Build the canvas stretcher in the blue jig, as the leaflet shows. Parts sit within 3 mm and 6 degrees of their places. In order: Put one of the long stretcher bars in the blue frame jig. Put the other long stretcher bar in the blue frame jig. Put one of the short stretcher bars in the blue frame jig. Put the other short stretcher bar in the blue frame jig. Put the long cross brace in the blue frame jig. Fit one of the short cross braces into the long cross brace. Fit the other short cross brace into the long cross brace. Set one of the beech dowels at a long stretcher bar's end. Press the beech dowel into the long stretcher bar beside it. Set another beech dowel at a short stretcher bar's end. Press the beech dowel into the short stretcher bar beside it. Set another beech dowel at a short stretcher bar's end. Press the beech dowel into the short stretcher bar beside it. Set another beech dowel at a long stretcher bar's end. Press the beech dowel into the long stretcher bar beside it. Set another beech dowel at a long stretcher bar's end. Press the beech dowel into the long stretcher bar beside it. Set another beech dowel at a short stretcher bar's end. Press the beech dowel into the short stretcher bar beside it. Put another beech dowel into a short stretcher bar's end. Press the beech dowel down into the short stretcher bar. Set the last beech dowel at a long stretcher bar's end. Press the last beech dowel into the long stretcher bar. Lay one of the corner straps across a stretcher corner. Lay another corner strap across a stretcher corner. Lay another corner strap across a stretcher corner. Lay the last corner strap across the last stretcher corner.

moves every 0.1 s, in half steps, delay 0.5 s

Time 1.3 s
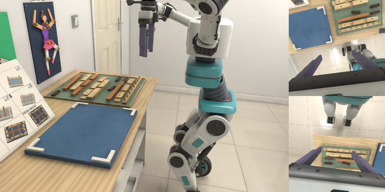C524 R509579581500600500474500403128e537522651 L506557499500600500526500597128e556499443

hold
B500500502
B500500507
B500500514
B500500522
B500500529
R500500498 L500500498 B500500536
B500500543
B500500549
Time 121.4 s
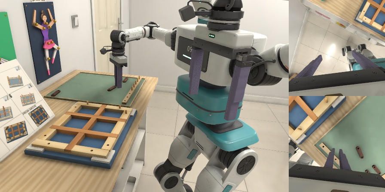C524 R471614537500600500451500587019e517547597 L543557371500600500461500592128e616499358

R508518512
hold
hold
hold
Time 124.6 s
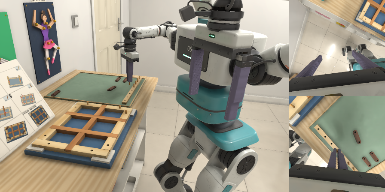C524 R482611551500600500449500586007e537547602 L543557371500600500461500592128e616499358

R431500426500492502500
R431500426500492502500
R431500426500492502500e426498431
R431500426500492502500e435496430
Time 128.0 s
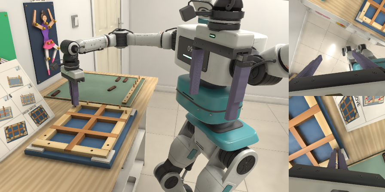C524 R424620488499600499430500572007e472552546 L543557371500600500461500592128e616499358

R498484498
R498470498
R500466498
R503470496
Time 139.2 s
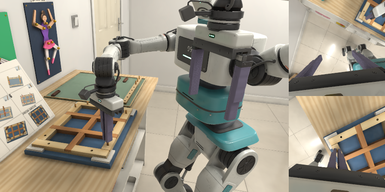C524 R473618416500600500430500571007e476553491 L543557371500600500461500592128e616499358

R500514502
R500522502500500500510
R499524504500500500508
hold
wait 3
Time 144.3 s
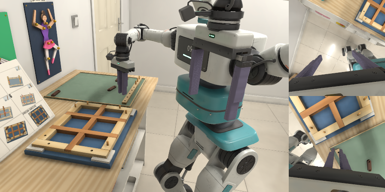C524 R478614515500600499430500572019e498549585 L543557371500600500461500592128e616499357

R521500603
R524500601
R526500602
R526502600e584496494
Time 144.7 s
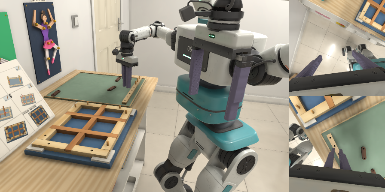C524 R481614538500600499430500572019e522546598 L543557371500600500461500592128e616499357

R523506591e570500491
R522512577e552498490
R516520551e532496493
R508524528e513498496
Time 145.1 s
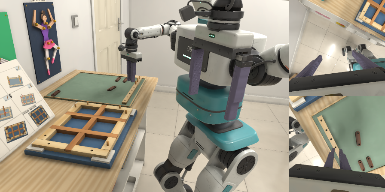C524 R486614560500600499430500572019e547544602 L543557371500600500461500592128e616499358

R502516512e504502499 Le500500500
hold
hold
R500502498
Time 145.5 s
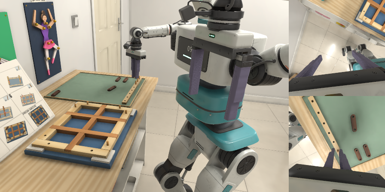C524 R491616579500600499430500572019e563544600 L543557371500600500461500592128e616499358

hold
hold
R500510500
R500520498
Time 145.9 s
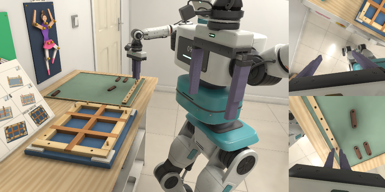C524 R492619581500600500430500572019e565543600 L543557371500600500461500592128e616499358

R500524500
R500524500
R498518500
R498510500
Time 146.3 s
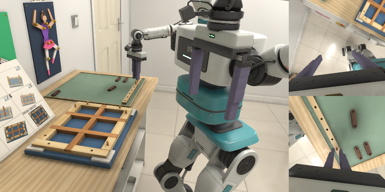C524 R492619581500600500430500572019e564544600 L543557371500600500461500592128e616499358

R500504500
hold
hold
R500500500500498500481
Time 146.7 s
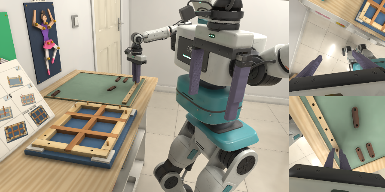C524 R492625581500600500430500572019e564543600 L543557371500600500461500592128e616499358

hold
R500500500500500500500
hold
hold
hold
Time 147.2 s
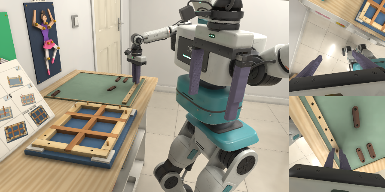C524 R492625581500600500430500572019e563543600 L543557371500600500461500592128e616499358

R500482500
R500462498
R496444485e504500501
R493434466e489502502
R488442437e466506509
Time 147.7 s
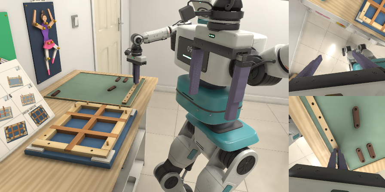C524 R492625581500600500430500571007e563543600 L543557371500600500461500592128e616499358

R486462413
R482482402
R483498398
R481500395
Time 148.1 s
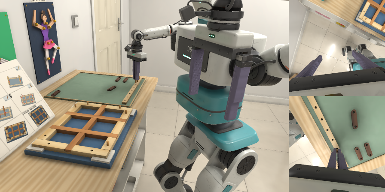C524 R492616579499600500430500571007e563543600 L543557371500600500461500592128e616500358

R481500397e394514492
R483500398
R481500397
R481500397
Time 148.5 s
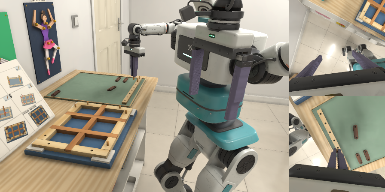C524 R488609560500600501430500571007e548543602 L543557371500600500461500592128e616498357

R483500398
R481500395
R481500395
R481500397
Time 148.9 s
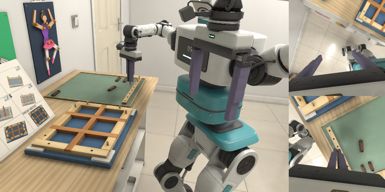C524 R485609540500600501430500571007e529545600 L543557371500600500461500592128e616499358

R483500398e415502415
R483500398e424500406
R481500397
R481500397
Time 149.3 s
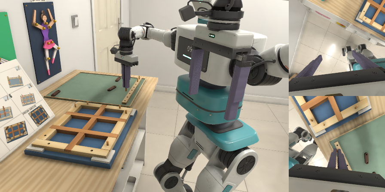C524 R481609517500600501430500571007e502549589 L543557371500600500461500592128e616499358

R483500396
R483500396
R481500397
R481500397
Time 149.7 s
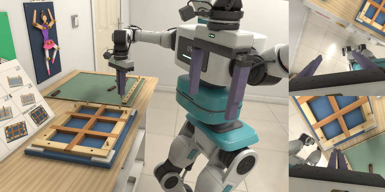C524 R476609492500600501430500571007e479551563 L543557371500600500461500592128e616499358

R481498397
R481498397
R481500397
R481500397
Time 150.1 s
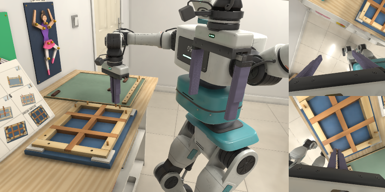C524 R472609469501600501430500571007e470551540 L543557371500600500461500592128e616499358

R481500397
R479500397
R478502399
R481508408
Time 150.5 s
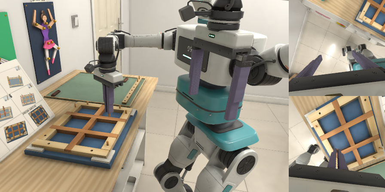C524 R469609449501600501430500571007e469551523 L543557371500600500461500592128e616499358

R485518422
R488526451
R492530476
R493520491
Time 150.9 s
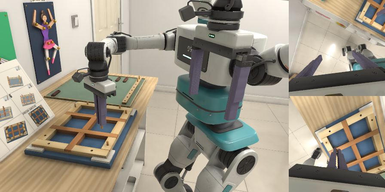C524 R465609427501600501430500571007e473550500 L543557371500600500461500592128e616499358

hold
hold
hold
hold
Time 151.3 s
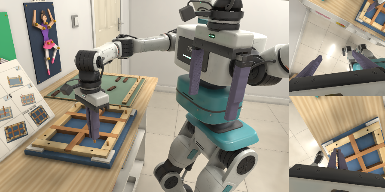C524 R462613410500600501430500571007e482550482 L543557370500600500461500592128e616499358

R495502495
R489506490
R493510491
R496512497
R498514500
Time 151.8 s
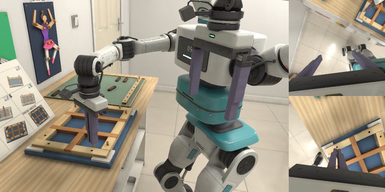C524 R462615409500600500430500571007e482551482 L543557371500600500461500592128e616499358

R500516502
hold
R500508502
hold
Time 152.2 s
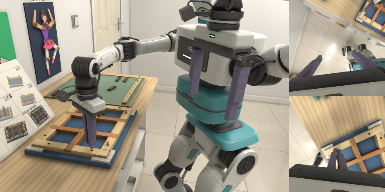C524 R461616408500600500430500571007e484551479 L543557371500600500461500592128e616499358

hold
R500518502
R500526502500500500510
R500524502500500500508
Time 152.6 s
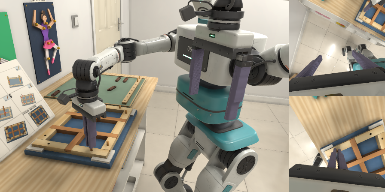C524 R460618408500600500430500571007e483552479 L543557371500600500461500592128e616499358

hold
hold
R500494500
R500482500
R500472498
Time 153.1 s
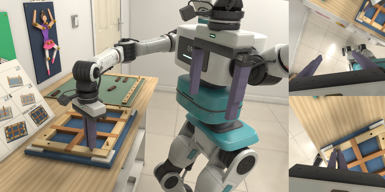C524 R460619408500600499430500571007e483552480 L543557371500600500461500592128e616499358

R503466496
R505470497
R507482493
R512496488
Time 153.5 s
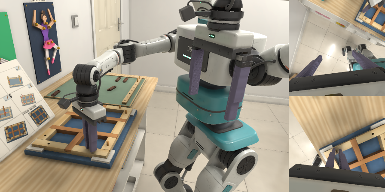C524 R460621408500600500430500571015e483553480 L543557371500600500461500592128e616499358

R510510489
R503520496
R498524502
R500524502
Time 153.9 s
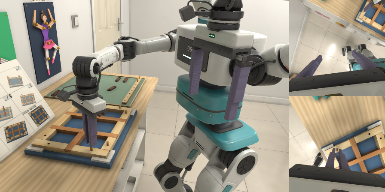C524 R461614407500600500430500571015e484550479 L543557371500600500461500592128e616499358

R497532504
R497542504502500498500
R497546506
R499546506
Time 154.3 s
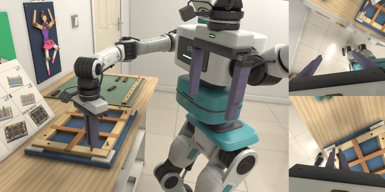C524 R462616406500600499430500571015e484551478 L543557371500600500461500592128e616499358

R499542504
R499536504
hold
hold
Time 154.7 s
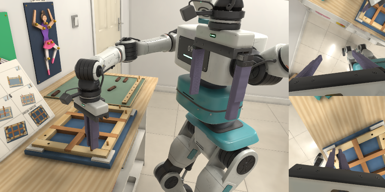C524 R462617406499600499430499571014e485551478 L543557371500600500461500592128e616499358

R499518504
R501498508
R503474529
R507452554
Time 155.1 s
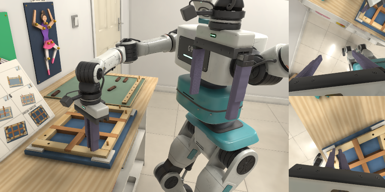C524 R462619406498600500430499571014e485552478 L543557371500600500461500592128e616499358

R511460579
R515482596
R515496606
R516500608
R516500608
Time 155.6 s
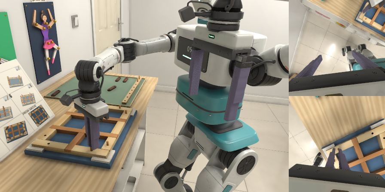C524 R463617408499600500430499571015e482551481 L543557370500600500461500592128e616499358

R517500606
R517502606
R516502608
R516500608
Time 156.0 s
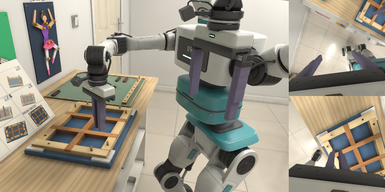C524 R465611428499600499430500571015e472550503 L543557371500600500461500592128e616499358

R517500606
R517500606
R517502606
R515502606
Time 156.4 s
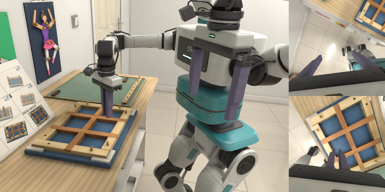C524 R469611451499600499430500571015e469552526 L543557371500600500461500592128e616499358

R515500604
R515500596
R513500583
R510500564
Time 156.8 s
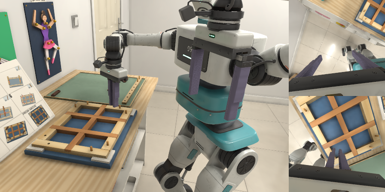C524 R472611474499600499430500571015e473552550 L543557371500600500461500592128e616499358

R507500544
R502500523
hold
hold
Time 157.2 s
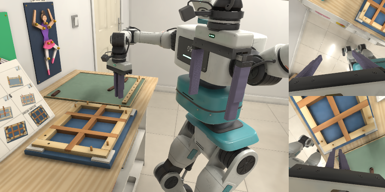C524 R475611497499600499430500571015e484552571 L543557371500600500461500592128e616499358

hold
hold
B500500501
B500500507
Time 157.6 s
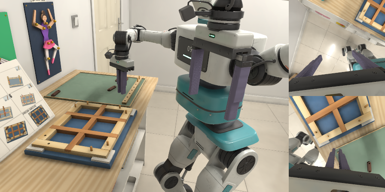C524 R477611507500600500430500571015e492551581 L543557371500600500461500592128e616499358

B500500517
B500500530
R500500498 B500500543
L502500498 B500500553
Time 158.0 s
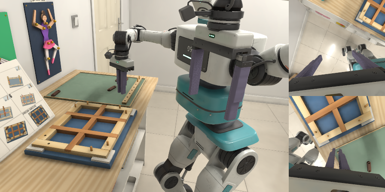C524 R477611507500600500430500571015e492551580 L543557371500600500461500592128e616499358

B500500561
B500500568
B500500573
R500500498 L502500500 B500500575
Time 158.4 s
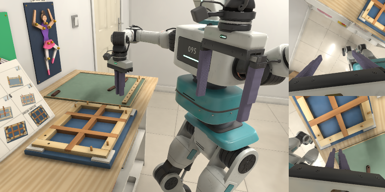C524 R475611500500600500425500566015e487551576 L550557368500600500455500589128e622499360

B500500575
B500500573
B500500568
B500500562
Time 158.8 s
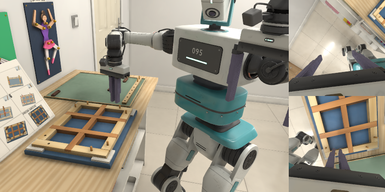C524 R472611479500600500414500551015e470551557 L571557364500600500439500579128e643499369

L498500500 B500500554
B500500544
R498500502 B500500533
B500500521
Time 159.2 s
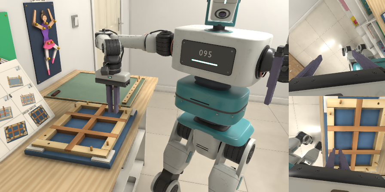C524 R474611454500600500405500530015e454551529 L596557365500600500423500563128e665500386

R500500502 L498500500 B501500508
R500502502 B510500500
B524500499
B539500500
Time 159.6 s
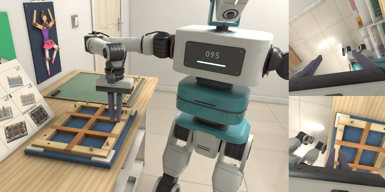C524 R478611437500600500401500515015e446551506 L613557368500600500414500551128e679499401

R499502496 B549500500
B551500500
B545500500
B532500500
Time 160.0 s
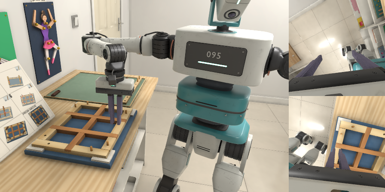C524 R478611433500600500401500512015e445551501 L614557367500600499413500548128e680499403

B516500500
B503500496
B498500487
B498500476
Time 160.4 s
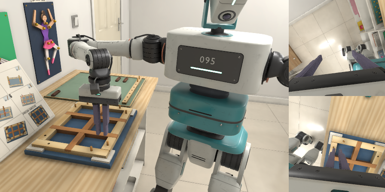C524 R467612414500600500401500512015e435551484 L604557348500600500413500548128e671499386

B499500465
L496500499 B500500454
R500500502 B501500445
L498500500 B501500438
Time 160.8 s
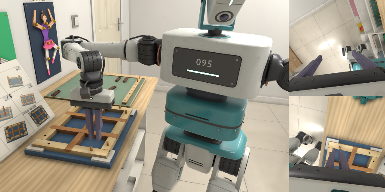C524 R464611410500600500401500513015e431551476 L600557343500600500413500549128e666499378

R500500502 B500500431
B500500426
B500500424
R500500500500502500500 B500500423
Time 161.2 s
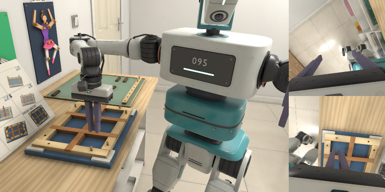C524 R461611423500600500403500525015e435551491 L587557340500600500419500559128e659499369

B500500424
B500500426
B500500430
B500500436
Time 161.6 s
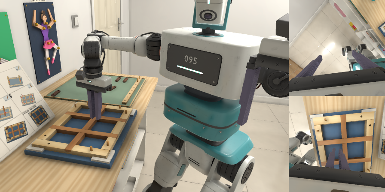C524 R458611446500600500411500545015e447551517 L563557338500600500434500575128e640499351

B500500443
B500500452
B500500462
R498500498 B500500472
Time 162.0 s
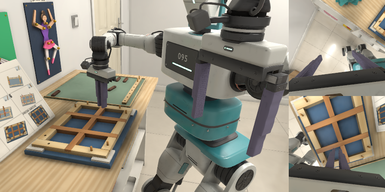C524 R460611472500600500424500565015e466551543 L538557342500600500453500588128e615499337

B500500484
R500500498500498500500 L502500498
hold
R500500500
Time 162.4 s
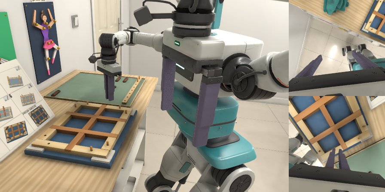C524 R466611490500600500437500577015e488551562 L520557349500600500469500595128e592499329

hold
hold
hold
R505502517500500500505
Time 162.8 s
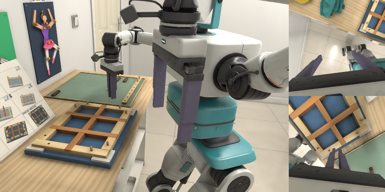C524 R467611493500600500438500579015e491551564 L517557350500600500472500596128e588499329

R510502536500498500500
R516504560500496500500
R522506577500494500500
R526506589500492500500
R526506598500492500500
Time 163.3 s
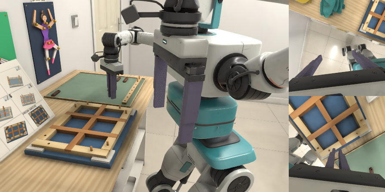C524 R467611493500600500438500579015e492550565 L517557350500600500472500596128e589499329

R528506600500494500500
R528504598500494498500
R526504598502492498500e606486511
R526504600502492500500
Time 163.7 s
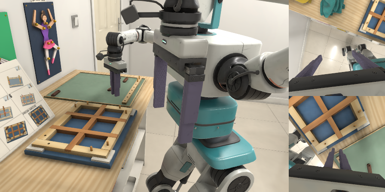C524 R470612505500600500436500577020e504549572 L517557350500600500472500596128e589499328

R526502600502492500500
R528502600502492498500
R528502600500492500500
R528502600500492500500e565494485
